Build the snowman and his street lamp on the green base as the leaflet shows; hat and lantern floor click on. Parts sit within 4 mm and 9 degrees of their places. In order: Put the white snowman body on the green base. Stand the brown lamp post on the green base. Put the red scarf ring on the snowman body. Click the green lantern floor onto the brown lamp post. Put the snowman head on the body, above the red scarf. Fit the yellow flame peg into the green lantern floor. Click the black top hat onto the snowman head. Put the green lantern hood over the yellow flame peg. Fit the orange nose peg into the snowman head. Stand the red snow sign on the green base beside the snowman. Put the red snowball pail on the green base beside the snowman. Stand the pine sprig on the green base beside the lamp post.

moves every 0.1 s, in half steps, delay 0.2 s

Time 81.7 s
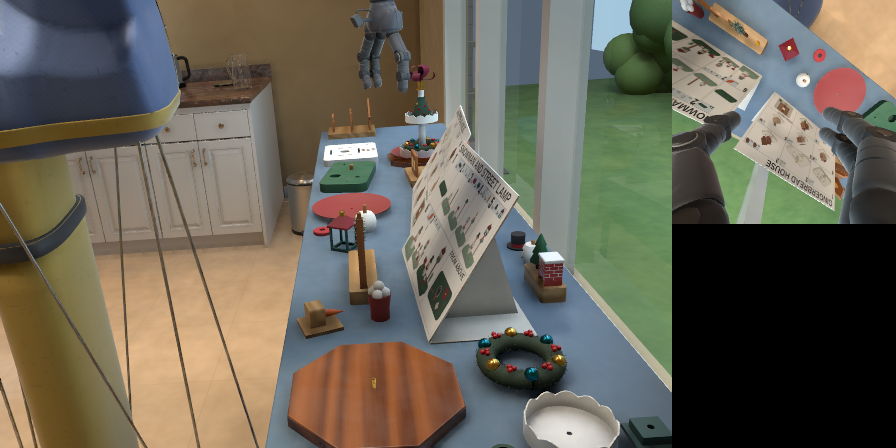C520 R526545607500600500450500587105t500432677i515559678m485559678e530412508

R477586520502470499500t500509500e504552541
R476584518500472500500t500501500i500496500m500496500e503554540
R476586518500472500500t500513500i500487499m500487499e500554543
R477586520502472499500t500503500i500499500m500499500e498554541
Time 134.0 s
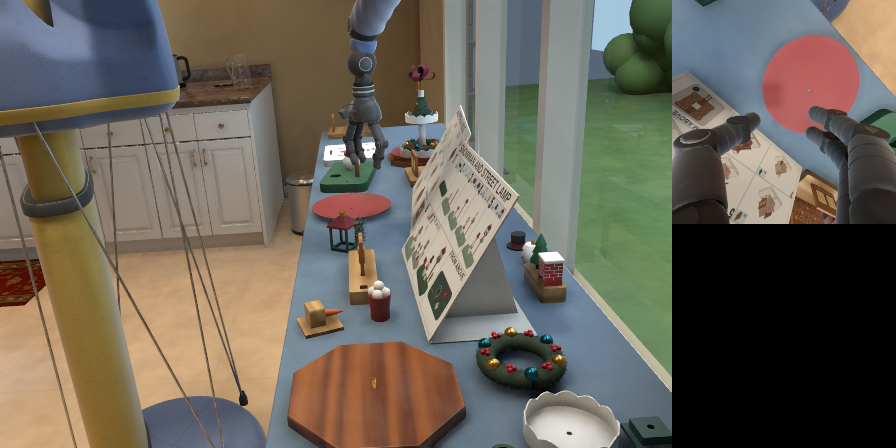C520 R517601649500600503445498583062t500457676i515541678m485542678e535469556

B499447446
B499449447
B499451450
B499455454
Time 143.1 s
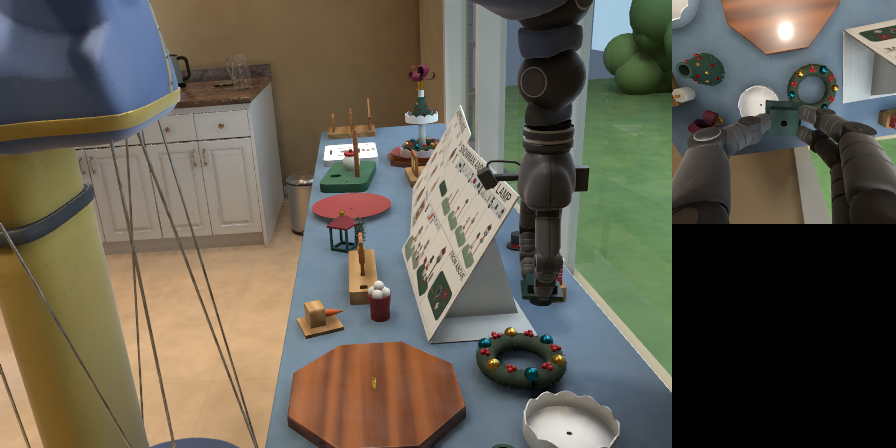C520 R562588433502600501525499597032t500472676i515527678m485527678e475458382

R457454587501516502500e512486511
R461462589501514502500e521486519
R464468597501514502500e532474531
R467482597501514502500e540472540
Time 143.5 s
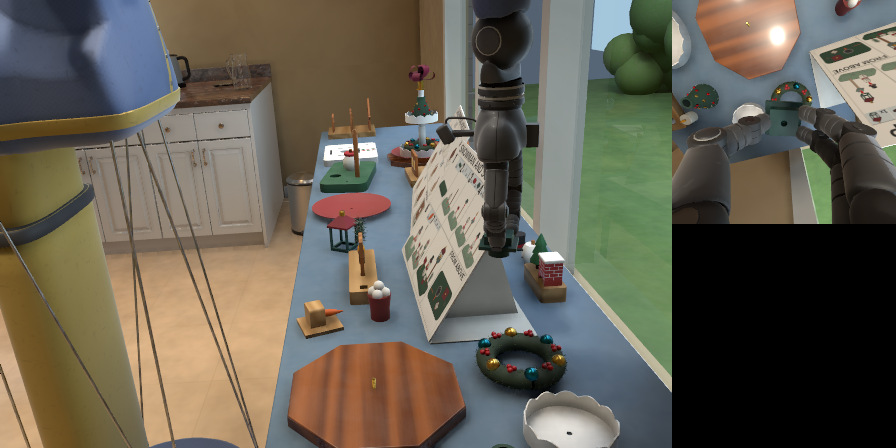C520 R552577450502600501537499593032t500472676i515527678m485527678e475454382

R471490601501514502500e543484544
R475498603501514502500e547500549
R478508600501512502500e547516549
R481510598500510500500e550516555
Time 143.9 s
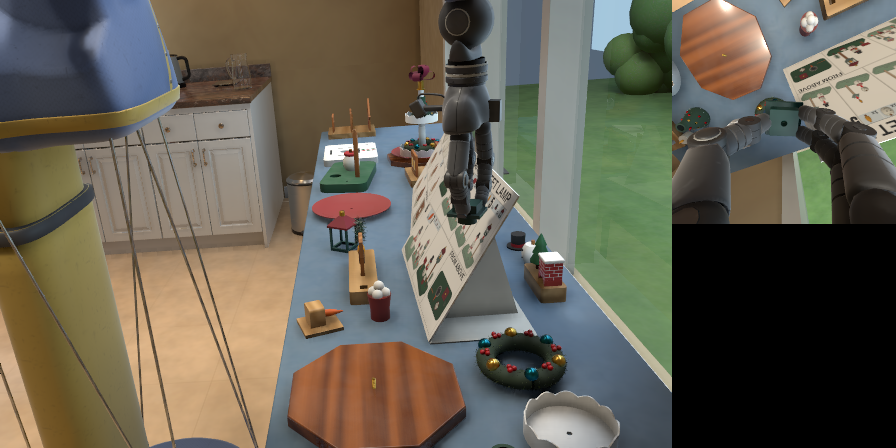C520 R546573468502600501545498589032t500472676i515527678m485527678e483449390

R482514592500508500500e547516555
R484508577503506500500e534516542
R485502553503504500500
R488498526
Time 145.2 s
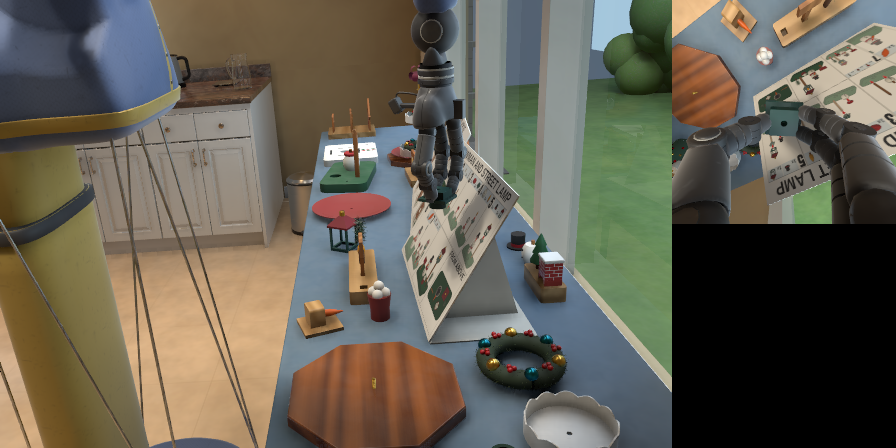C520 R540576500501600502556498583032t500472676i515527678m485527678e498452407

B500502501
B501508506
B501517512
B502527519
R499496511 B502536525
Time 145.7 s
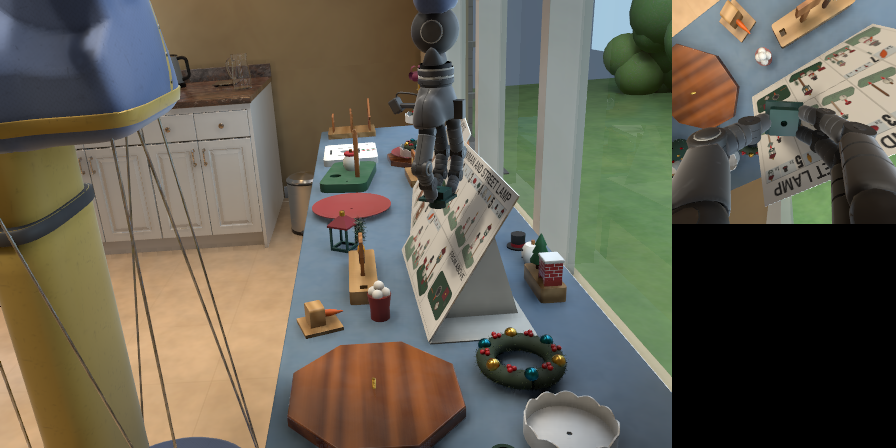C520 R540577502501600502555498583032t500472676i515527678m485527678e499452409

B502544531
B502551536
B503556540
B503560543
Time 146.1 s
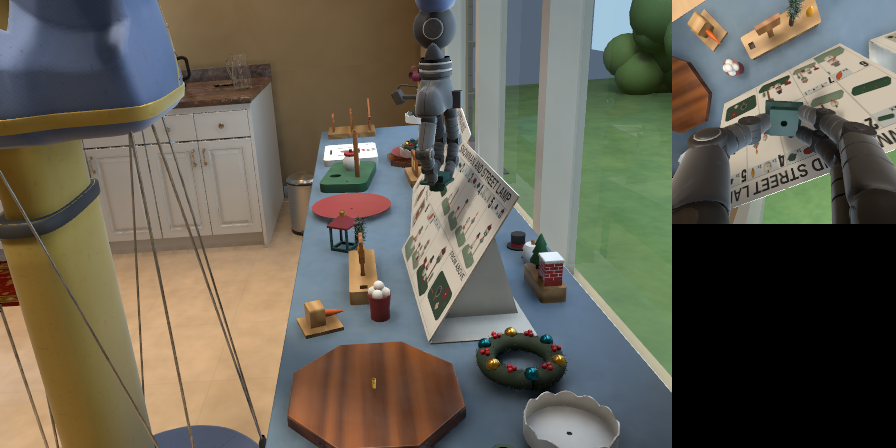C520 R544577526501600502550498587032t500472676i515527678m485527678e510452436

B503564546
B502567548
B502567548
B503568549
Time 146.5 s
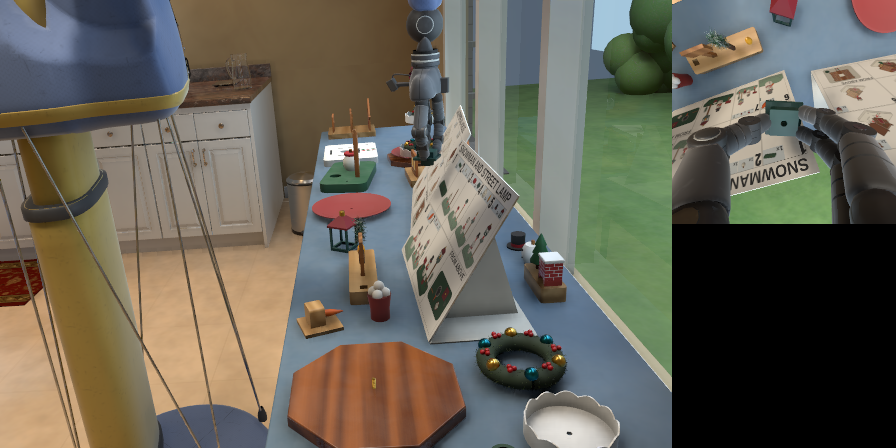C520 R546577581500600502537498593032t500472676i515527678m485527678e525452481

B503566547
B502563545
B502559542
B503552537
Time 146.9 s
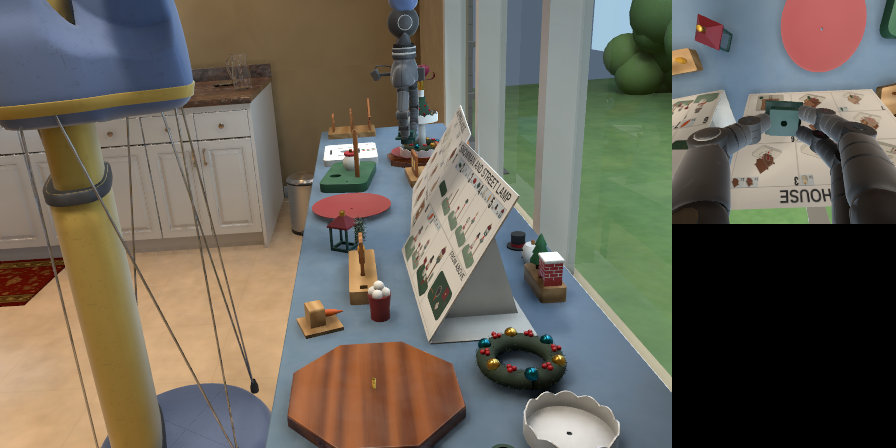C520 R540576636500600502523498597032t500472676i515527678m485527678e534452534

B503545532
B502538527
B501530521
B501520515
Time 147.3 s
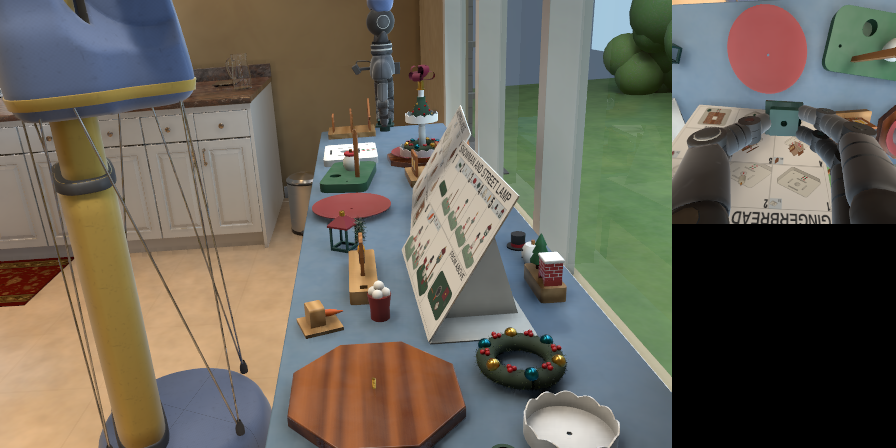C520 R529576679500600502511498599032t500472676i515527678m485527678e535452576

B501511508
hold
hold
hold
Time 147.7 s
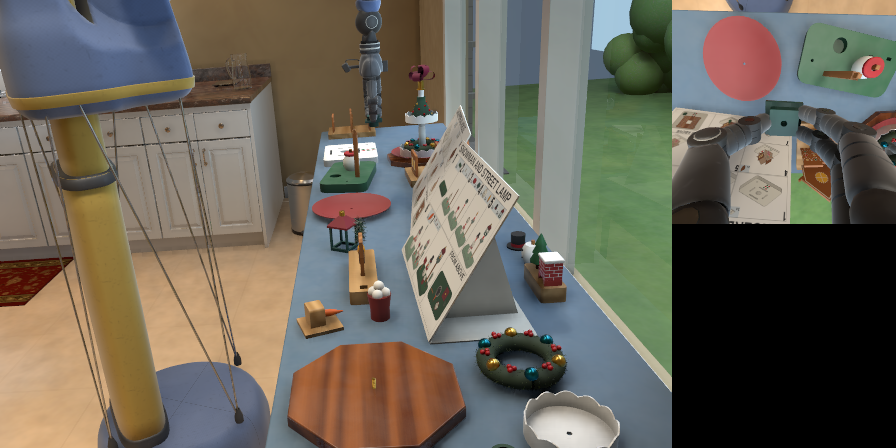C520 R524576697500600502507498600032t500472676i515527678m485527678e534452594

hold
hold
hold
Rt500530488i500472489m500472488
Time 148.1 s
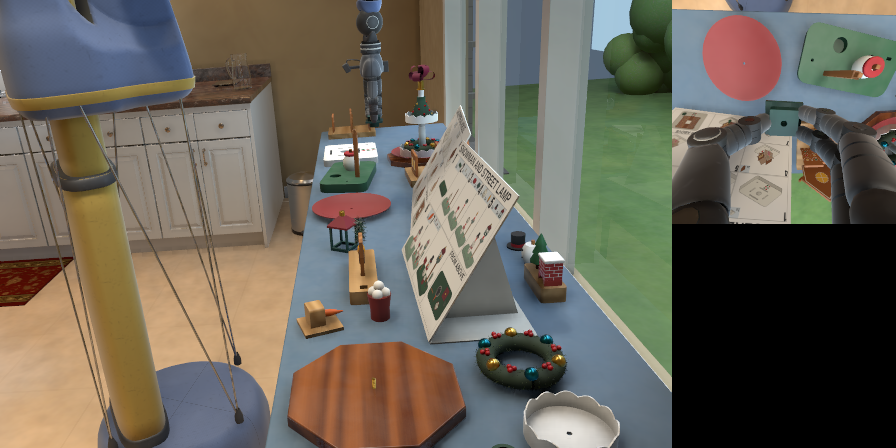C520 R524577696500600502507498600032t500472676i515527678m485527678e534452595

hold
R499498498
hold
R494490508
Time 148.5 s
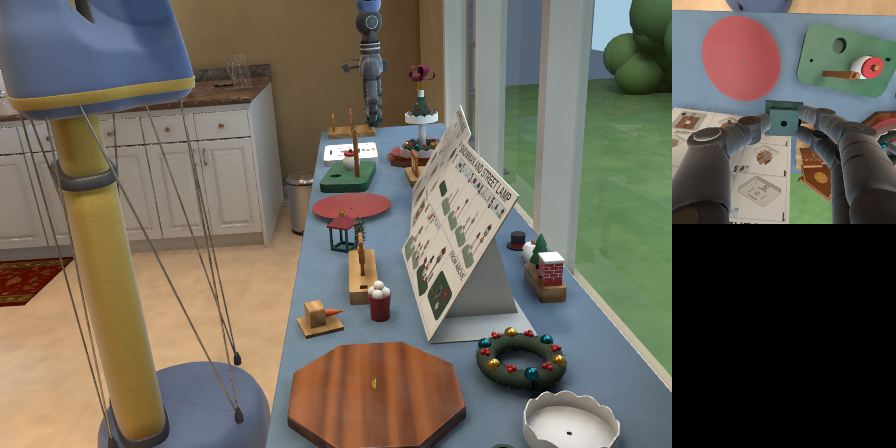C520 R524576697500600502507498600032t500472676i515527678m485527678e534452595

R491474523500502500500
R487466543500506500500
R481472564499508498500e501460565
R478484579499510498500e499460588
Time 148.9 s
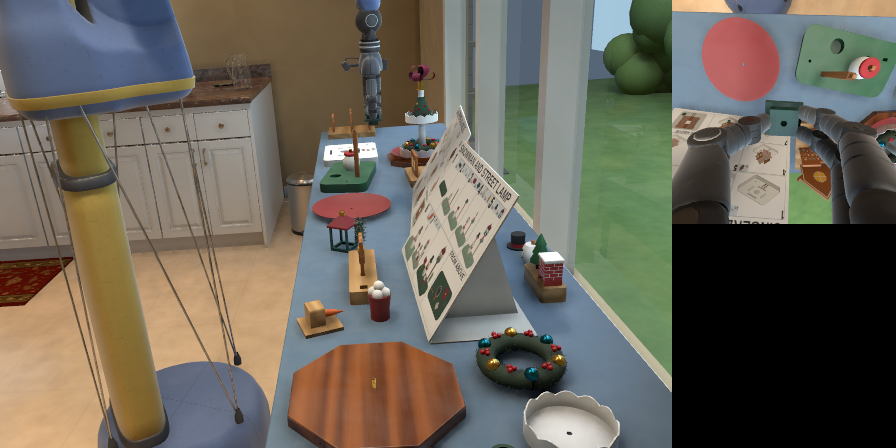C520 R523574698500600502507498600032t500472676i515527678m485527678e534451596

R479500586500512500500e498490589
R480518581500510500500
R488532569502508499500
R492538549502506499500
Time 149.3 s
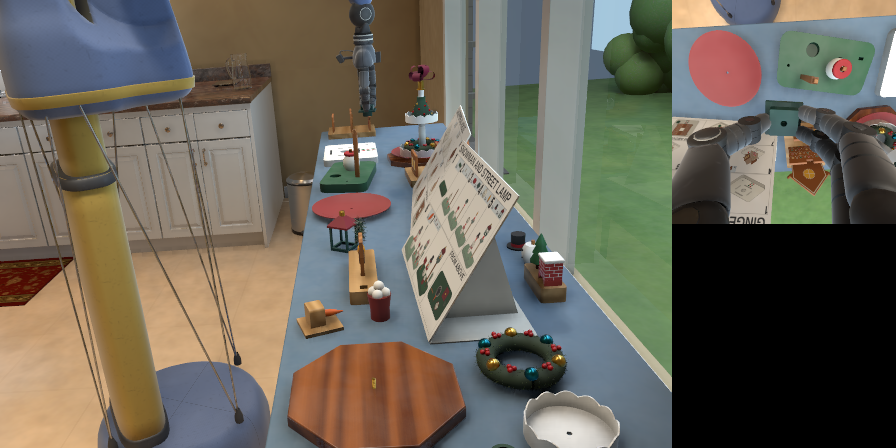C520 R520571712500600501513498599032t500472676i515527678m485527678e534445614

R495538525502504499500
R497528508
hold
R496500501
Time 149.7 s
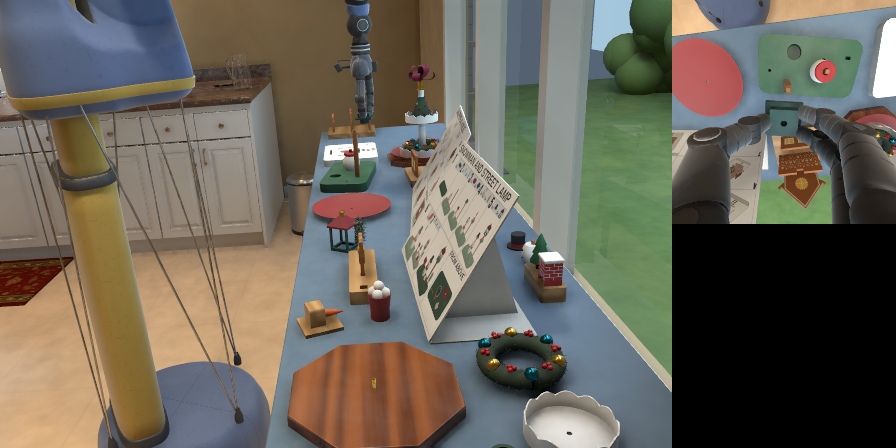C520 R518580726500600501520499598032t500472676i515527678m485527678e534452626

hold
R496498501
hold
R496498501
R481498506
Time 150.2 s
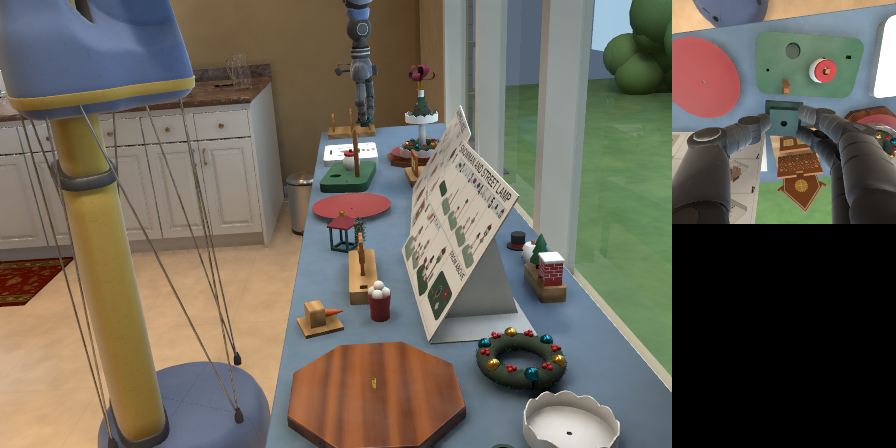C520 R518582726501600502520498598032t500472676i515527678m485527678e534453626

R464500510503498500500e498502513
R458500510e498504513
R461500510502498499500
R475502505
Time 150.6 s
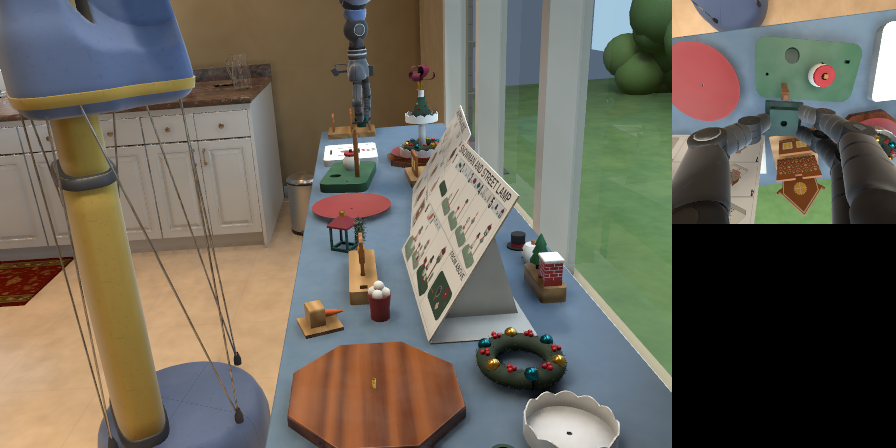C520 R514582727501600503519497598032t500472676i515527678m485527678e534453628

R491502502
R497502500
R497502500501500502500
R497504503
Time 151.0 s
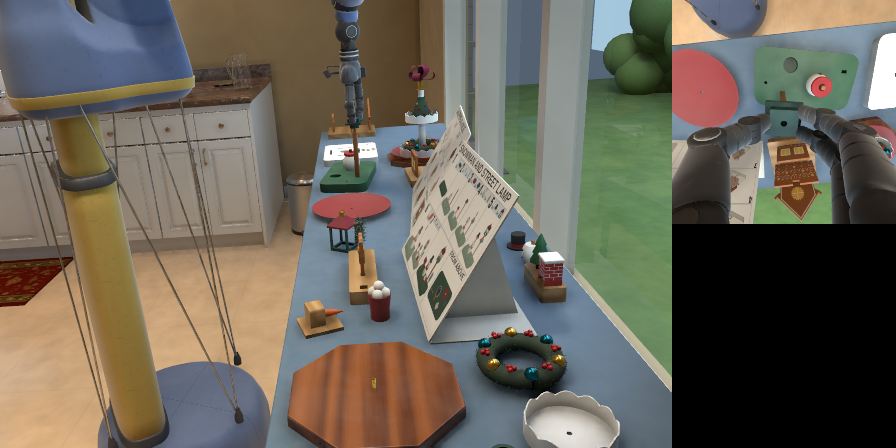C520 R509583728501600503518496598032t500472676i515527678m485527678e533454629

R497506503
R496506501
R497508500
R497510500
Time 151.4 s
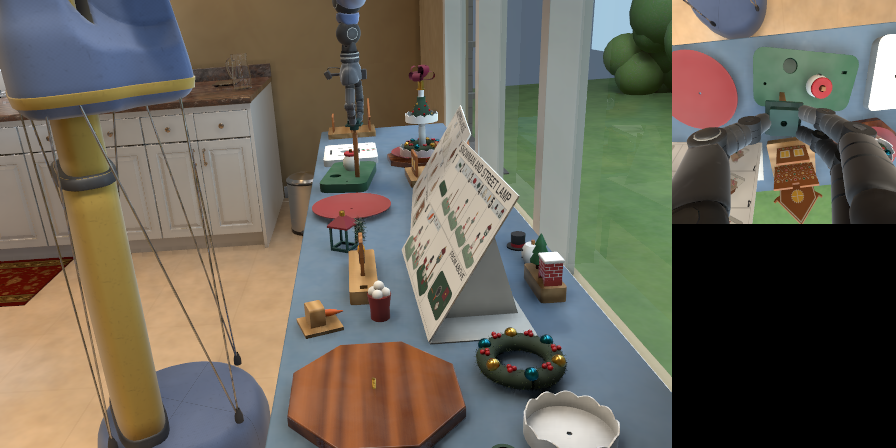C520 R509584728500600504518496598032t500472676i515527678m485527678e533455629

R498510501
hold
hold
R494508500
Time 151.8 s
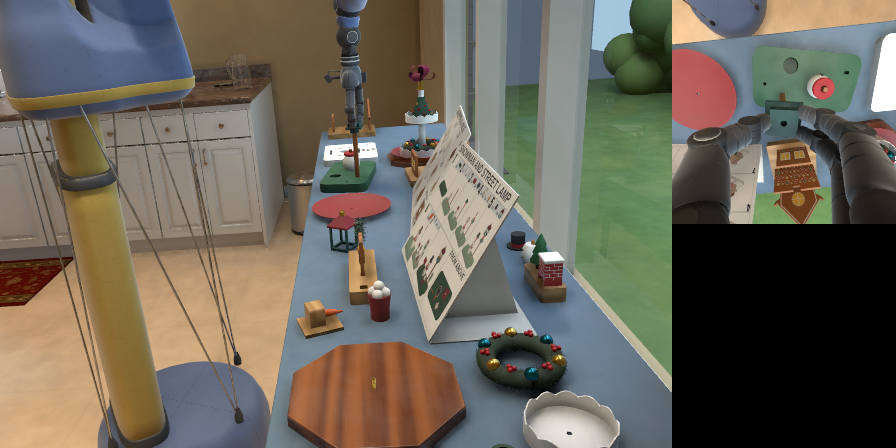C520 R509587728500600504518496598032t500472676i515527678m485527678e533457629

R494512500
R497518500
R497522500
R496524498t500532486i500473490m500473490
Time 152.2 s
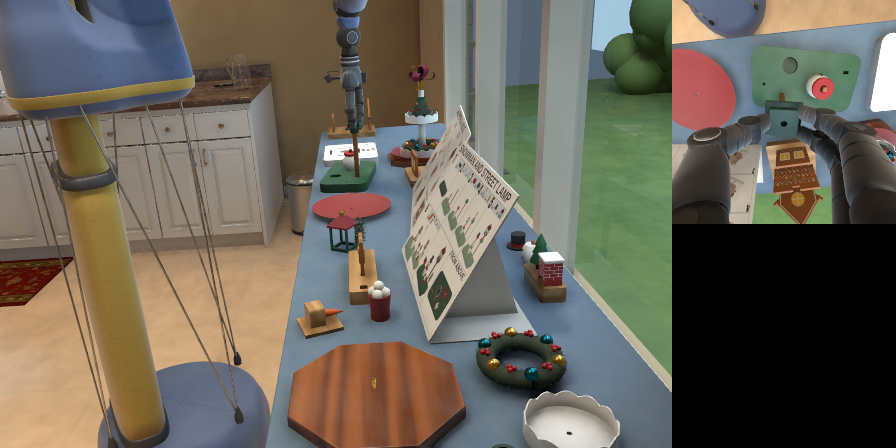C520 R509587728501600504518496598032t500472676i515527678m485527678e534457629

R496526498
R497520497
R496512495
R495506497
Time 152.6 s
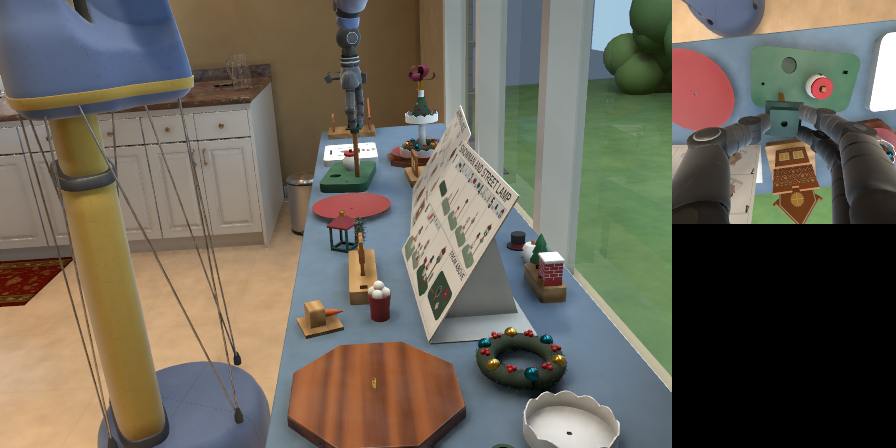C520 R509587729501600505518495598032t500473675i515527678m485527678e534458629

R495500497e498492507
Re498494507
R494500500
hold
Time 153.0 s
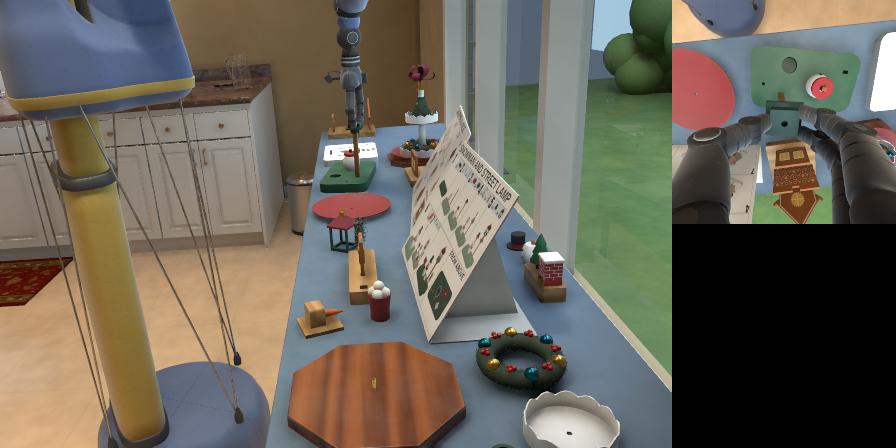C520 R510587729500600505518495598032t500473675i515528678m485527678e533457629

hold
R496496498
R497492500
R497490500
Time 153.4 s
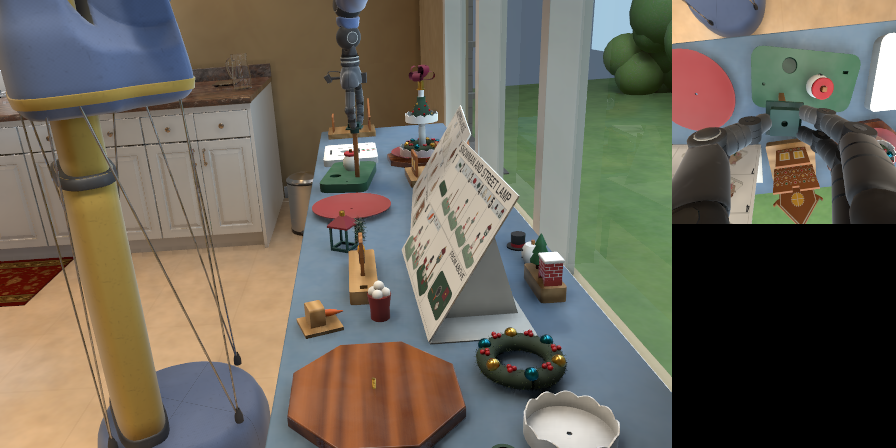C520 R509587729501600505518495598032t500473675i515528678m485527678e533457629

R497490500497500500500
R497496500
R496502501
R497506500
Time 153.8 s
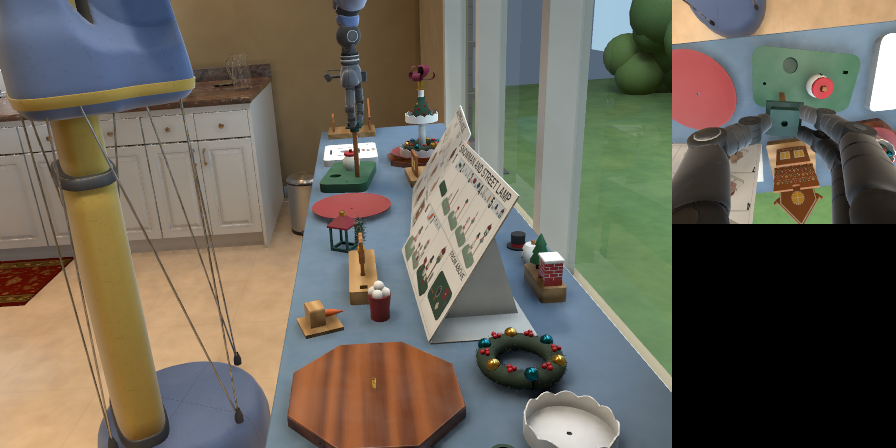C520 R509586728501600504518496598032t500473675i515528678m485527678e533456629

R497506500
hold
hold
Rt500524491i500479493m500479493
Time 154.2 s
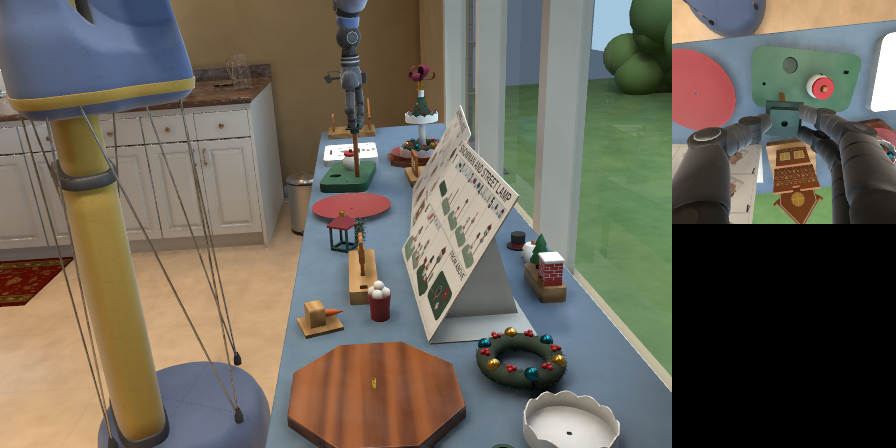C520 R509587728501600504518496598032t500473675i515528678m485527678e533457629

Rt500508497i500493498m500493498
Rt500499500i500501500m500501500
Rt500498500i500502500m500502500
Rt500497500i500504500m500504500
Rt500497500i500504500m500504500
Rt500490501i500509500m500510500
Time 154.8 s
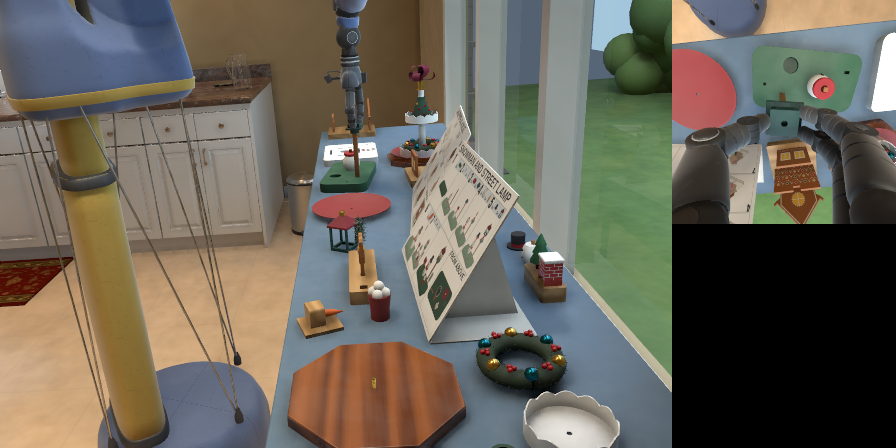C520 R509587728501600504518496598037t500470675i515529678m485529678e533457630

Ri500510500m500510500
Rt500494501i500509500m500509500
Ri500503500m500502500
Ri500499500m500498500
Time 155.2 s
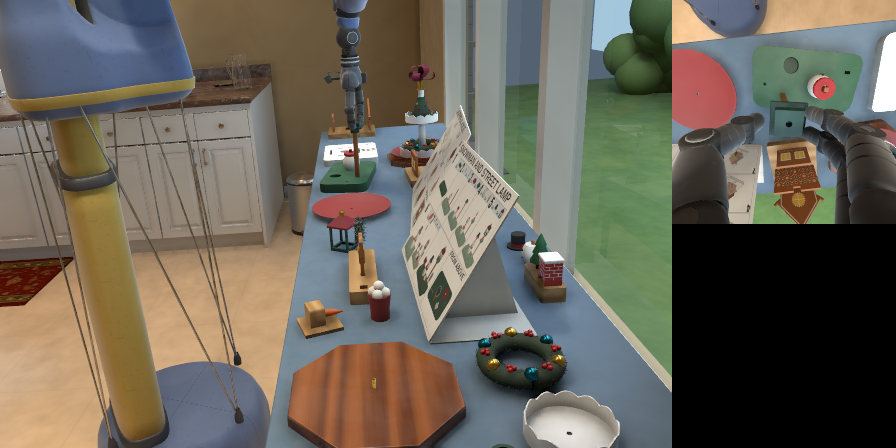C520 R509587728500600503518497598054t500462676i515538678m485538678e533457630

Ri500497500
hold
hold
R498496501
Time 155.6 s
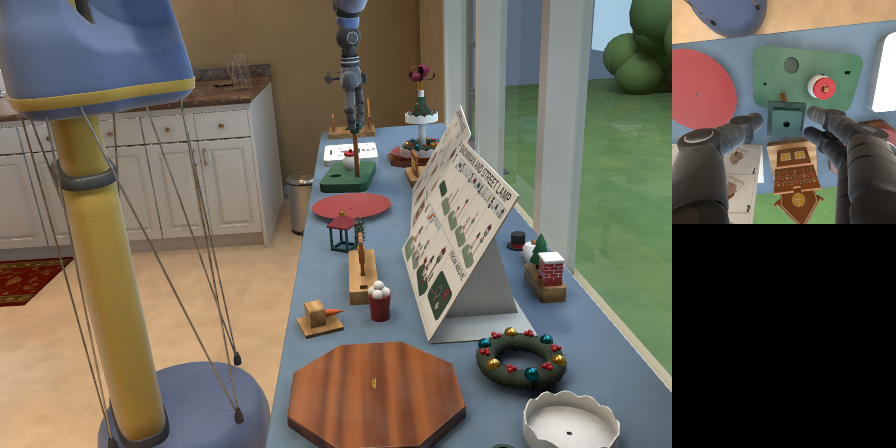C520 R509587728500600503518497598055t500461677i515539678m485538678e533457630

R498482501
R496466501
R496462501
R497468500
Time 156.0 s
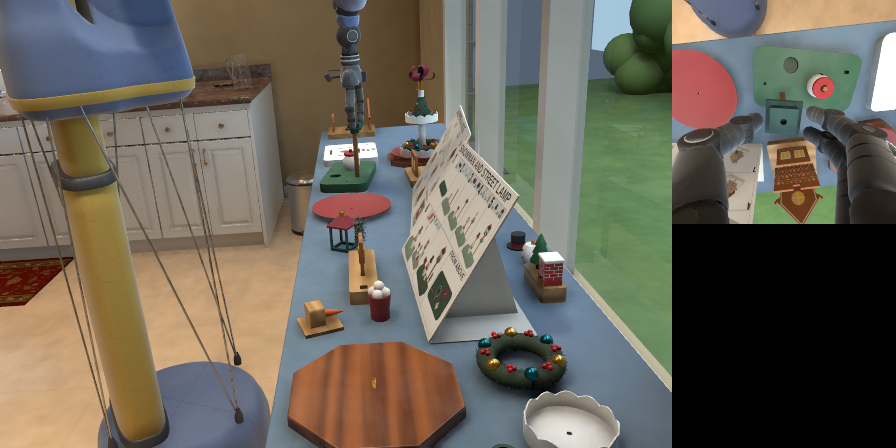C520 R509586728500600503518497598055t500461677i515538678m485538678e533456630

R497482500
hold
hold
hold
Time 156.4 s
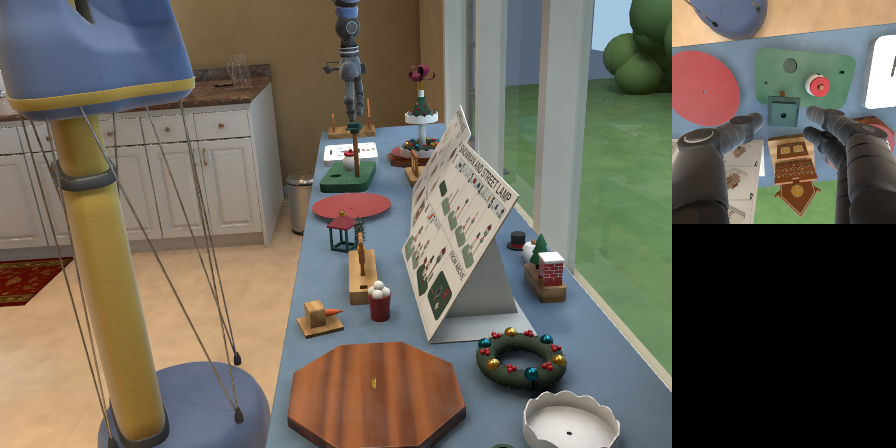C520 R509580728501600503518496598055t500461677i515538678m485538678e533453629

hold
R496496501
hold
R495496504
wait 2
